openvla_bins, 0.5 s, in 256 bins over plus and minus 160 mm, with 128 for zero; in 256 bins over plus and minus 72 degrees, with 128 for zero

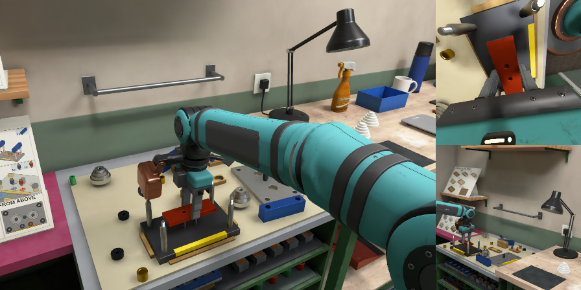R -68 157 820, -10 90 42, 50 41 -76, 44. Camera 601, 4 -89 -45

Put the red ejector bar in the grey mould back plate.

128 136 132 128 128 128 80
